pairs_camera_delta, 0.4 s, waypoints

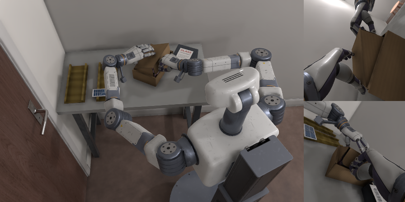R 53 -170 1516, -35 28 90, -71 -71 -6, 0, tips 17 42 123, 24 51 126, 6 47 124, -10 41 60, -22 41 55. L -40 -237 1557, 43 -10 90, -79 44 43, 96, tips 15 18 120, 23 -106 124, 4 -106 125, -13 -107 122, -28 -103 103. Base. Camera 2049, -4 -56 -83

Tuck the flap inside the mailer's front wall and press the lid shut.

R: position x=-4 y=-1 z=+2 rotation rx=+5.5 ry=-8.4 rz=+5.4 thumb thumb_x=+1 thumb_y=+3 thumb_z=-1 index index_x=+0 index_y=-1 index_z=-1 middle middle_x=+1 middle_y=+2 middle_z=+1 ring ring_x=+0 ring_y=+0 ring_z=-1 little little_x=+1 little_y=+0 little_z=+0 | L: position x=+0 y=+0 z=+2 rotation rx=-1.0 ry=+1.3 rz=-0.2 grip=-1 thumb thumb_x=+1 thumb_y=-1 thumb_z=+0 index index_x=+4 index_y=+1 index_z=+1 middle middle_x=+0 middle_y=+0 middle_z=+0 little little_x=+0 little_y=-1 little_z=+0 | base forward=+0 left=+0 turn_left=+0.0
